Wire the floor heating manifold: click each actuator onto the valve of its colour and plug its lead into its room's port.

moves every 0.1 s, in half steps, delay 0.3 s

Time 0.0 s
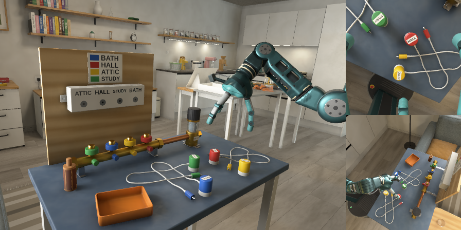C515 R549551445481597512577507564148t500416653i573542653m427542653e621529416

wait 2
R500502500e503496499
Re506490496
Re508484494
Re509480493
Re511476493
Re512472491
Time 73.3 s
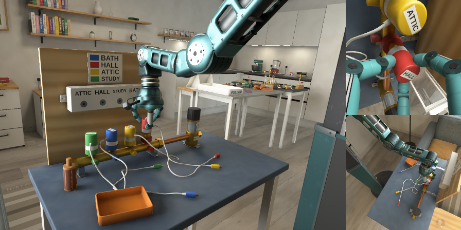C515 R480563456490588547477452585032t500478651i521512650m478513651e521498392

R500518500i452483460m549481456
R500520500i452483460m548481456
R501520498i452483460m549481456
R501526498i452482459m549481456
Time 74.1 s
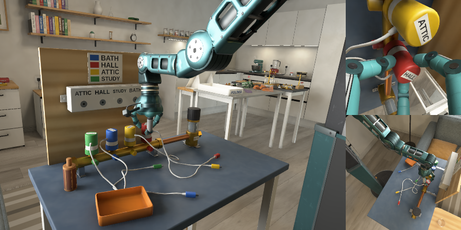C515 R480567457489587548477451584032t500479650i521512650m477513650e520497393

hold
R501530498
R501520498
R500510500t500531479
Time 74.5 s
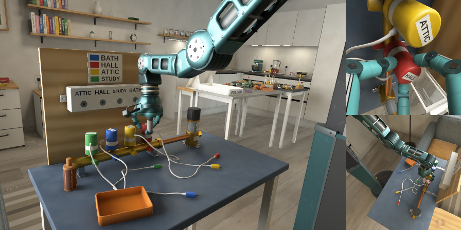C515 R480568456489587548478451584031t500481649i521512650m477513650e520497393

R500502500
R501498498
R501496498
hold
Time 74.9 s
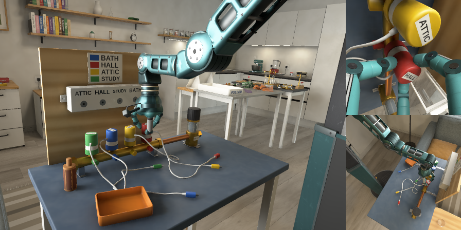C515 R480567456490588547477452585031t500481649i521512650m477513651e521498393

hold
Rt500524485i465480475m537479474
Rt500509496i486492494m514492494
Rt500499500i500500501m500500501
Rt500499500i501500500m499500500
R500500500t500498500
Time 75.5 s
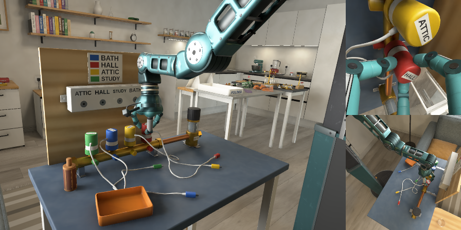C515 R480567456490588547477452585032t500480649i522513651m476514651e521498393

Rt500498500i501500499m499500499
Rt500493501i504502500m496502500
Rt500489502i506504500m495503500
Rt500491502i506503501
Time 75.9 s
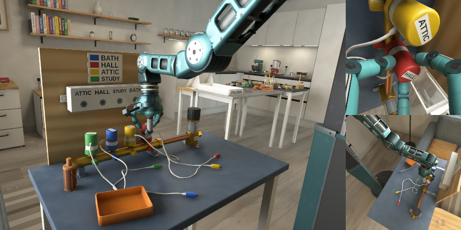C515 R480567456490588547477452585037t500478649i524514651m474515652e521498393

Rt500494502i503502501m498501500
Rt500497501
Rt500498501
hold
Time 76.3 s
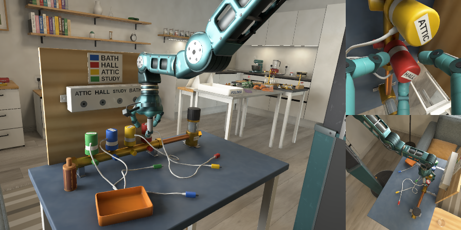C515 R480567456490588547477452585053t500466652i530517652m469518652e521498393

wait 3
R501476496500510500500
R505456487502522501500
R517454464504536501500
R534466440504548501500
R548492423506554500500
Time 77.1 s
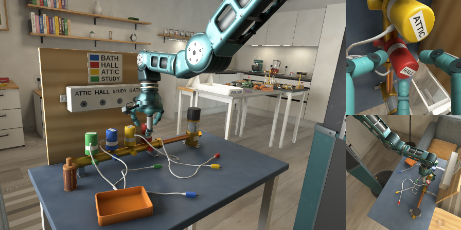C515 R480561455495587548486452586053t500465652i530517652m469518652e522499391

R552522417506556500500
R543556424506556500500
R531578441506556500500
R518590462504552499500
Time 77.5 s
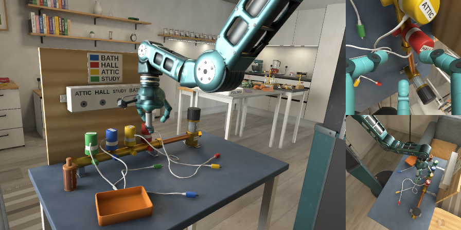C515 R490561439514585550520448583053t500465652i530517652m469518652e529510378

R507586475503544499500
R501564485503530499500
R501542490502518501500
R502520494
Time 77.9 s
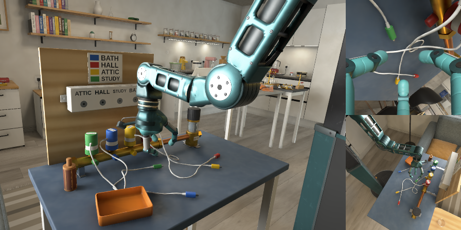C515 R494578431531584545545445571053t500465652i530517652m469518652e531514371

R503506499499502502500
R500500500
R500500500500500500500
Rt500510500i492495500m509495500
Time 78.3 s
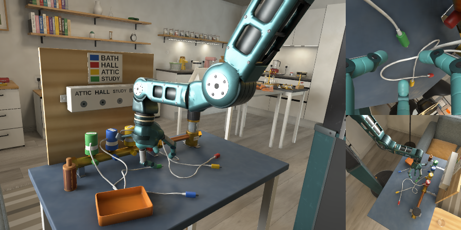C515 R494583430534583543551445566053t500465652i530517652m469518652e530513371

Rt500522500
Rt500532489
Rt500537476m503498500
Rt500535470
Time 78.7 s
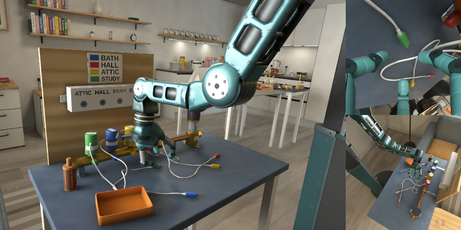C515 R494583430534583543551445566039t500475653i525514652m475514652e530513371

Rt500527473
Rt500519478
Rt500510487
Rt500504490
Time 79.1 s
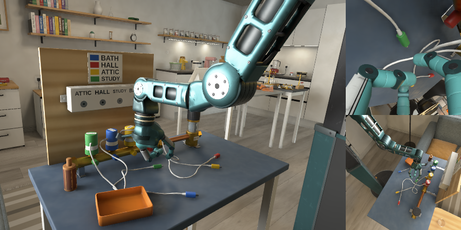C515 R494583430534583543551445566031t500520623i522513652m478513652e530513371

hold
Rt500500495
Rt500499497
hold
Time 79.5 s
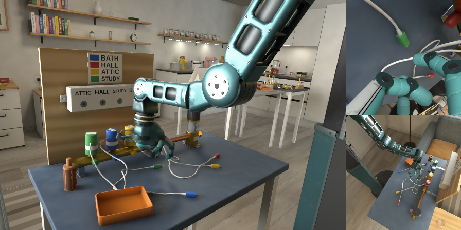C515 R494583430534583543551445566037t500530607i522513652m478513652e530513371

R499502502
R490516509
R481532519500498500500
R478542522t500500501
R481546519
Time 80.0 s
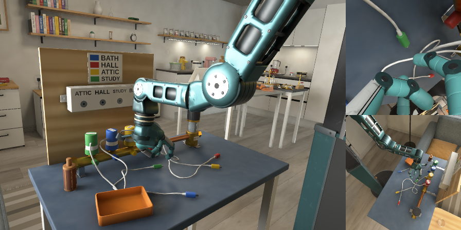C515 R493586431534583543551445566037t500529604i522513652m478513652e529513372

R490540511501498503500t500501501
R497530503t500501501
R501516498t500500501
R500504500500500500500t500500501
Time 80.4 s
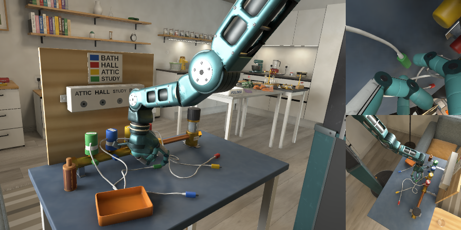C515 R490594434534583544550444566037t500529605i522513652m478513652e522507379

R500500500
hold
Ri491495500m509495500
Ri481489492m519489493
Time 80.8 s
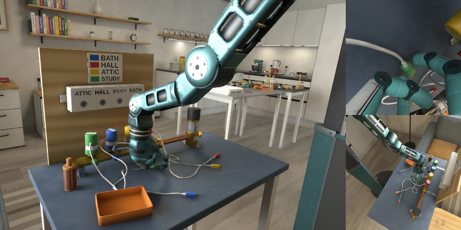C515 R490596434533583544550444566037t500530607i522513652m478513652e521505381

Ri480488491m520489491
Ri478487486m521488487
Ri479488484m522487485
Ri479488484
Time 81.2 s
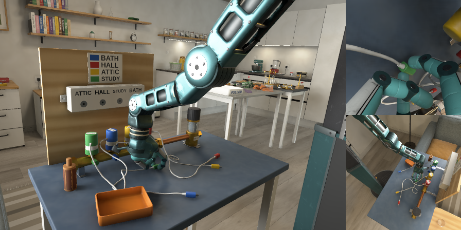C515 R490596434533583544550445566023t500530607i512507650m486508651e521505381

Ri479488484
Ri479488484
hold
hold
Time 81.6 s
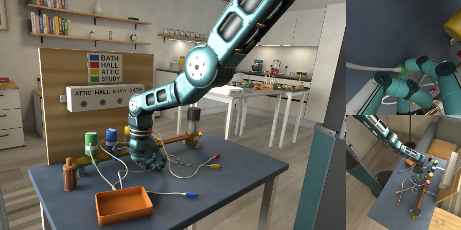C515 R490596434533583544550445566022t500530607i510506648m486508651e521505381

R505480493500488500500
R508456488502476501500
R507430486503462503500
R500410487503452503500
R484398492504446501500
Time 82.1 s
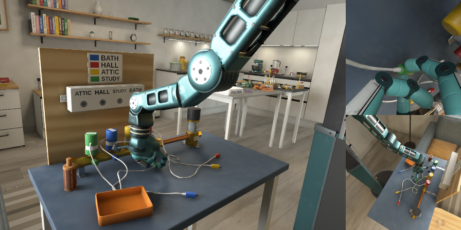C515 R490590433527583548542444572022t500530607i510506648m486508651e526510375

R468396500506444502500
R460398505507442505500
R456402510508442507500
R455412518512444508500
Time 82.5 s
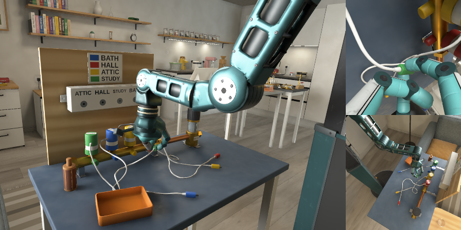C515 R487571432507582557517443580022t500530607i510506648m486508651e533515368

R454422528512444508500
R449438544510444508500
R443452554507444505500
R445468559501450498500
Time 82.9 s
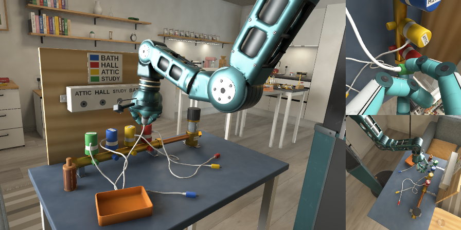C515 R477552436477577559487437577022t500530607i510506648m486508651e532514370

R451478555496458492500
R465488541493472491500
R479492522492482493500
R493496508495492496500
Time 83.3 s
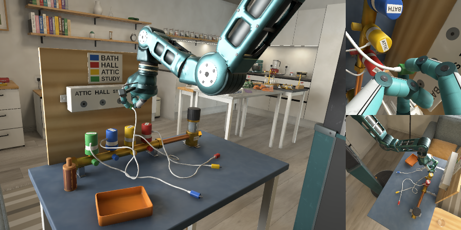C515 R464544448457578546458438566022t500530607i510506648m486508651e524506383

R499498502
hold
hold
hold
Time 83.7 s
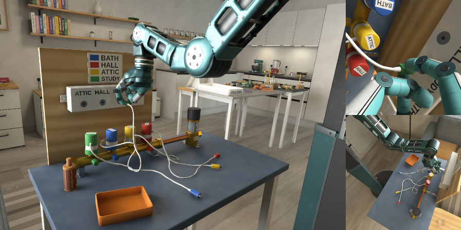C515 R462544450457580541453441565022t500530607i510506648m486508651e521500389

R493500508497500497500
R486500516494502494500
R483498517
R487498514
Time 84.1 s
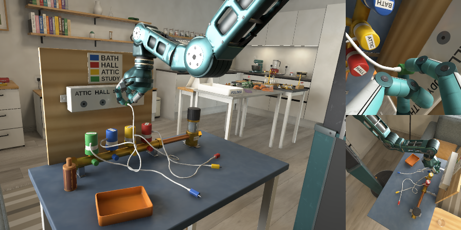C515 R461544451458581540452442566022t500530607i510506648m486508651e520499390

R489500513
R492498512
R492498512
R490498511
